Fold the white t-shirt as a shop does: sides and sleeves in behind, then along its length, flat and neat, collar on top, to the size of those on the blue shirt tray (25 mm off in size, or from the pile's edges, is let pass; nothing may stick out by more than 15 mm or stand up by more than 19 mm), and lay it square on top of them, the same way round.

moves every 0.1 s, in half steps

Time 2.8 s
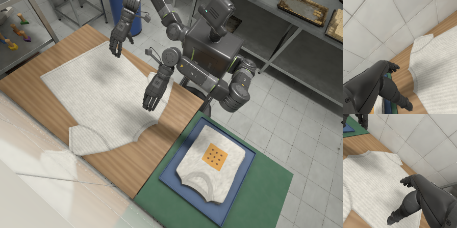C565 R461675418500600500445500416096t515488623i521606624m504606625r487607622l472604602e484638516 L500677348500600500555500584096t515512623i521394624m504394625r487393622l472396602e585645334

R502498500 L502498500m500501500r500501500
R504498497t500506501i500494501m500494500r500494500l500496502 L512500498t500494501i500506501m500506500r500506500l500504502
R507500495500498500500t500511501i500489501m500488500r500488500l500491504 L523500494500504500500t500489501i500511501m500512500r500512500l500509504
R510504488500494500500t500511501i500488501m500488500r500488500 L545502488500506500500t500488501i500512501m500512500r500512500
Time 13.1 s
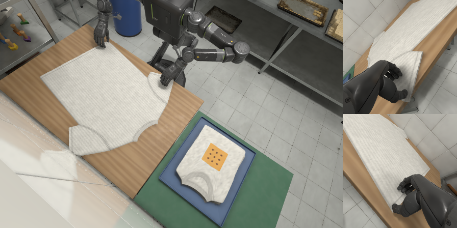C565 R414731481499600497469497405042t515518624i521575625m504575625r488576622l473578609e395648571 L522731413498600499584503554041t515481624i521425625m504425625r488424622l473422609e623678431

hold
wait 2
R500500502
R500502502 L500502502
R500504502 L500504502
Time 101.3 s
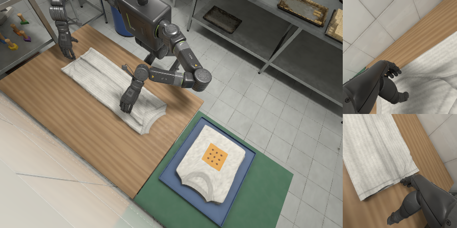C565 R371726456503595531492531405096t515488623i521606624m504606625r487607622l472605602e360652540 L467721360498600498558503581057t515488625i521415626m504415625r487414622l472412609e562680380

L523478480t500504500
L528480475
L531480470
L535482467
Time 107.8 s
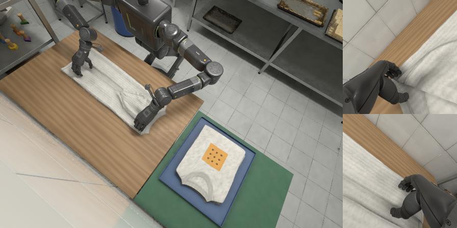C565 R394729418497600495442494419063t515508624i521585626m504586625r487586622l473585610e362652497 L488728337496600496577506563057t515489625i521417626m504416625r488416622l472414609e578678391

R500504502 L501504504
R501506504 L501504504
R501506504 L498504502
R501506504 L498504502
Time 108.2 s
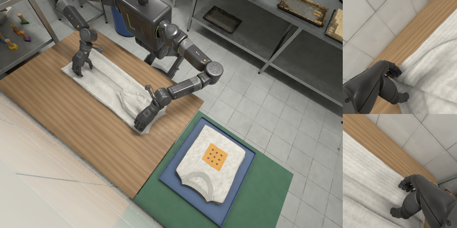C565 R394730418497600495442494419063t515508624i521585626m504586625r487586622l473585610e362652497 L488729337495600496577506563057t515489625i521417626m504416625r488416622l472414609e578678391

R500506502 L498506502
R500506502e496514499 L501506504
R500504502 L500504502
R498506502 L500504502
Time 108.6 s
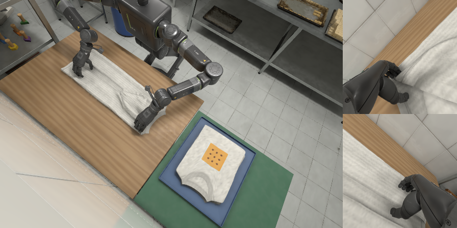C565 R395731418497600495442494419063t515508624i521585626m504586625r487586622l473585610e362654496 L488731337495600496577506563057t515489625i521417626m504416625r488416622l472414609e578679391

R500498502 L500498502
hold
Rt500501500
hold
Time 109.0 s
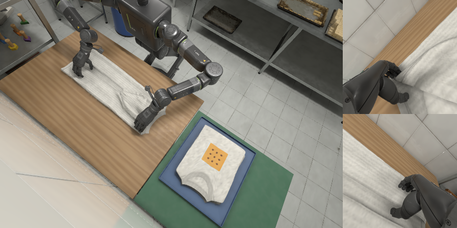C565 R395731418497600495442494419063t515508624i521585626m504586625r487586622l473585610e362654496 L488731337496600496577506563058t515490625i521417626m504417625r488416622l472414609e578679391

hold
R498498502
hold
R498500502 Lt499501499
L500500502
R498502502 L500502502
hold
Rt500501501 L498502502
R500502502 Li501500500
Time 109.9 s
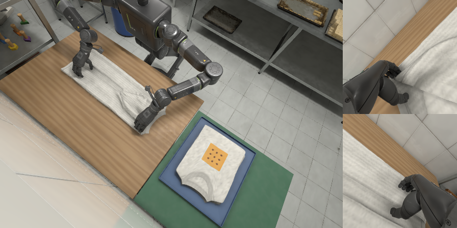C565 R394731418497600495442494419063t515508625i521585626m504586625r487586622l473585610e362654496 L488731337495600496577506563058t515490624i521417626m504417625r488416622l472414609e578679391

Lt500501501
Rt500499500l500502499
Rt500503500i500498500m500499500r500495500l500499499 Lt500500501
Rt500508500i500496500m500497500l499497499
Rt501511499i500494499
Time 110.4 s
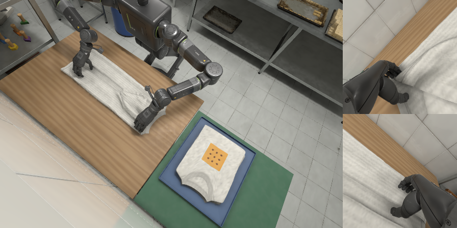C565 R395731418497600496442495419060t515509625i521584626m504585625r487582622l473583611e362654496 L488731337496600496577506564058t515490625i521417626m504417625r488416622l472414609e578679391

Rt501510499m500497499r500497500
Ri500497500m500497499r500497500l499500499 Lt500503500i500498499m500498500r500498500l500498500
R498502500t500498501i500503502m500502501r500502501l500503499 Lt500509500i499491499m500491500r500493500l501496499
R496502499t500484502i500515502m500513502r500515501l500513497 L496502501t500517499i499485499m500483499r500487500l501492498
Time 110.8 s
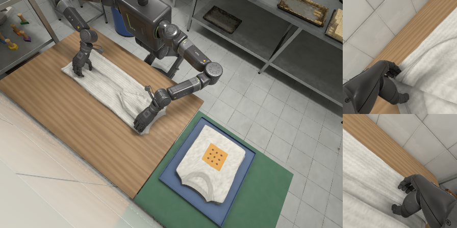C565 R395731418497600495442494419050t515516624i521580626m504583625r487580622l472582609e362654496 L488731337496600496577506564062t515491625i521414625m504414625r488413622l472411609e578679391

R495502497t500478500i500524499m500522500r500521500l500518495 L496502499t501523498i500483501m500477499r500484500l500489496
R495502497t500473497i500518498m500520499r500522499l500518494 L493502497t501526494i500489500m500476498r500485500l500488495
R496504499t500476495i500511497 L493502497t501520493m500483498l499491495
R496502499t500481495 L494500499i500496499m500499500
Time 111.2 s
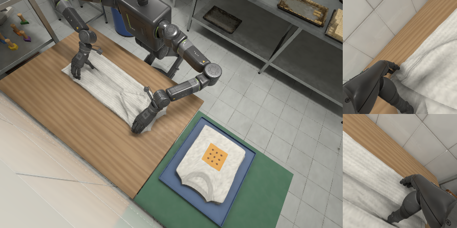C565 R393731417497600496442495419096t515488623i521604625m504606625r487606622l472604603e362654496 L487732336496600497577505563096t516520619i521397625m504385623r488394622l472399604e577680390

R496500499t500488495i500503499l500501499 L496498499t500504497m500507501
R495498497 L496498499t502499501m500508502
R495498497t500501500 L493500497t501493504
R495498497t500507503 L491502497t501491504
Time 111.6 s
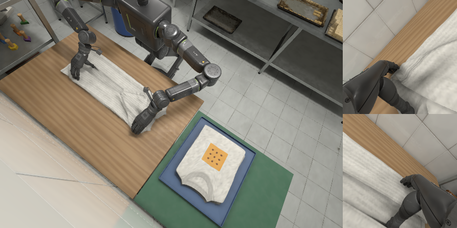C565 R393731416497600495442494419096t515481620i521606624m504606625r487606622l473601604e362654496 L486732335496600496577506564096t517521620i521394624m504393625r488394622l472399604e576680389

R495498497 L493502497t500491504
R495498495t500505502 L493504497t498490504
R497498494t500503501 L493504497t498489504
R497498494t500502501 L493502497t497488504
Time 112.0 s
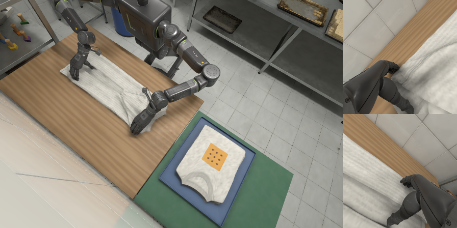C565 R392731415497600495442494419096t515487622i521606624m504606625r487606622l473601604e362654495 L485732334496600497577505564096t516518621i521394624m504394625r488394622l472399604e575680388

L493502495t498488504
Rt500502501 Lt499488504
R498500502 L496504499
L498502500t500490503
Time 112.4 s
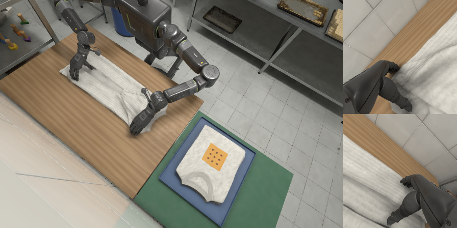C565 R392731414497600495442494419096t515488623i521606624m504606625r487606622l473601604e362654495 L484732334496600497577505564096t514513623i521394624m504394625r488394622l472399604e574681387

Lt501490503
hold
R498502500
hold
Lt502493502
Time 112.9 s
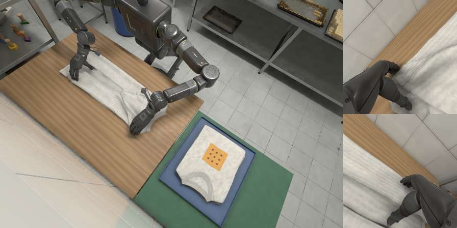C565 R392731414497600495442494419096t515487623i521606624m504606625r487606622l473601604e362654495 L484732333496600497577505564096t514511623i521394624m504394625r488394622l472399604e574681387

hold
Rt500502501 Lt502494502
R498498502e493520505 L498502502
R498494502 L498498502t502494502
R498488502t499503501 L498492502
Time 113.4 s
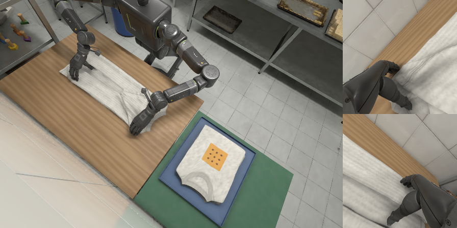C565 R392731414497600496442495419096t515488623i521606624m504606625r487606622l473601604e361657496 L484732333496600497577505564096t514510624i521394624m504394625r488394622l472399604e574681387

R500480502 L498482502t502496501
R502472502t500499500 L500474502
R501468504 L501468504t500504499
R501468504 L501466504t499506498
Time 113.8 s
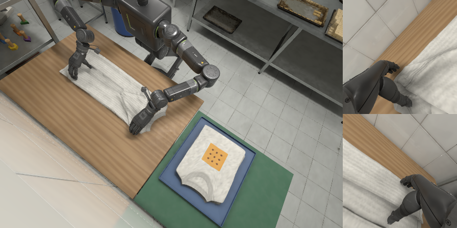C565 R392727414497600495442494419096t515489623i521606624m504606625r487606622l473601604e362654497 L484728333496600496577506564096t516507625i521394624m504394625r488394622l472398604e574680388

R499470504500498500500 L499466504500498500500
R499470504502496500500 L497468507500494500500t499503499
R498470513502492498500 L490470514500492500500
R498470523502490498500 L486468523500488500500
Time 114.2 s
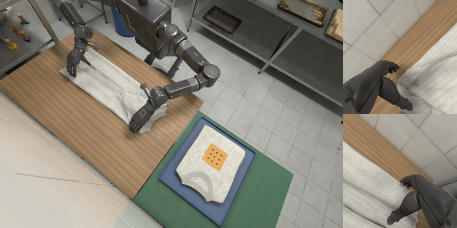C565 R392721415497600496444495417096t515488623i521606624m504606625r487606622l473601604e362651500 L483722334496600496575506566096t515512623i521394624m504394625r488394622l472398604e574679387

R498470535502488500500 L478468534500486498500
R498472545502488500500 L469468544500486498500
R498472555502488498500 L463470553500488500500
R495474564504490497500e488504571 L456470561500488500500
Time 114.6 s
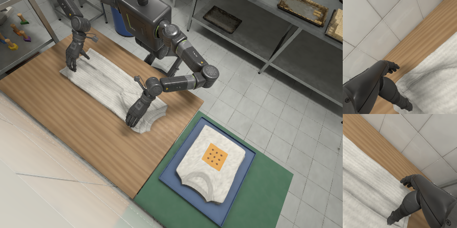C565 R391716423498600497451496413096t515488623i521606624m504606625r487606622l473601604e360648510 L478716342496600496569505572096t515512623i521394624m504394625r488394622l472398604e571679386

R495474574504490497500e490506583 L450470572502486500500
R496474578504488499500e493506589 L447470576502486498500
R494476582502488500500 L443472579500486498500
R496478578502490500500 L448474574500488500500
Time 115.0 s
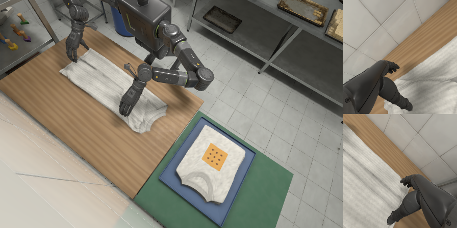C565 R390711437499600499457498410096t515488623i521606624m504606625r487606622l473601604e359650527 L468711356497600496562505579096t515512623i521394624m504394625r488394622l472398604e563679380

R497484563502494498500 L458480562500492500500
R499488543502496500500 L473486541502494500500e462490482
R500494520502498500500 L487494521
hold
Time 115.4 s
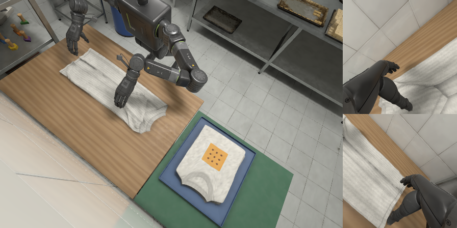C565 R390709446500600499460499408096t515488623i521606624m504606625r487606622l473601604e360652538 L462708364497600496558505581096t515512623i521394624m504394625r488394622l472398604e555678376

hold
hold
hold
hold
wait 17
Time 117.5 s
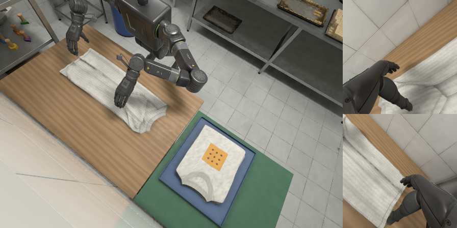C565 R390709446500600500460500408096t515488623i521606624m504606625r487606622l473601604e360652538 L462708364497600497558504581096t515512623i521394624m504394625r488394622l472398604e555678376

L511498492t500492502i500509502m500504500r500503500l500504502
L525498479t500486502i500514502m500509500r500509500l500509504
L544500462t500485501i500515501m500512500r500511499l500511505
L556502451t500489500i500511500m500512500r500510499l500505502
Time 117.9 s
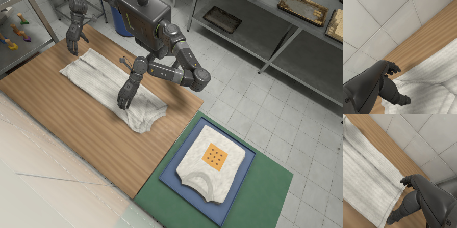C565 R390709446500600500460500408096t515488623i521606624m504606625r487606622l473601604e360652538 L467709359498600497558504581076t515498625i521409626m504404625r488404622l473410609e559678378

L562504446t500498500i500503500m500511500r500510500l500501501
L562506446t500497500i500502500m500505500r500506500
L560508447t500499500i500500499m500499500r500504500
L554512452t500491500i500504500m500499500
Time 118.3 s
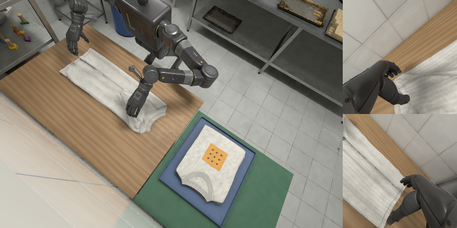C565 R390709446500600500460500408096t515488623i521606624m504606625r487606622l473601604e360652538 L479711349498600497558504581068t515494625i521412625m504410625r488412621l473410609e570678384

L549514457t500501500i500501500m500502500
L546516463t500497500i500503501
L541518468t500502500i500499500
L534518474
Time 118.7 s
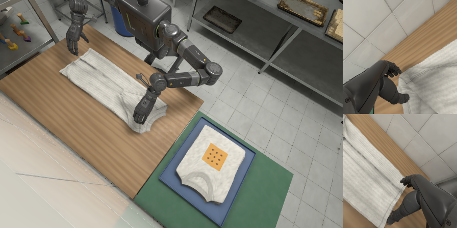C565 R390709446500600500460500408096t515488623i521606624m504606625r487606622l473601604e360652538 L487714341498600497558504581064t515492625i521414626m504413625r488412621l473410609e576677389

R500498502 L527520479500500498500
L523520482
L518524487
L517530491
